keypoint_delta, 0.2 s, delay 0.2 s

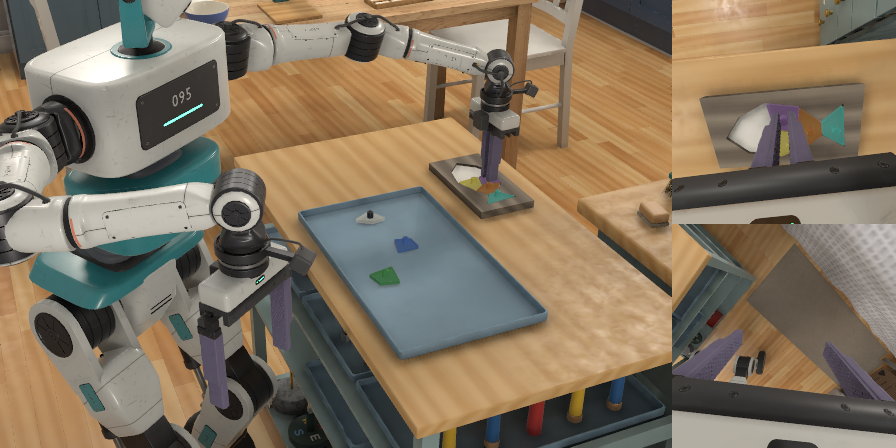R -122 808 968, 0 100 0, -54 0 -84, 128. L 338 999 1871, 0 100 1, 42 1 -91, 12. Base. Camera 1032, -1 52 86, 100 1 0

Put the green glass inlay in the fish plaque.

R500500500 L500500500505500489495500511 B500500500
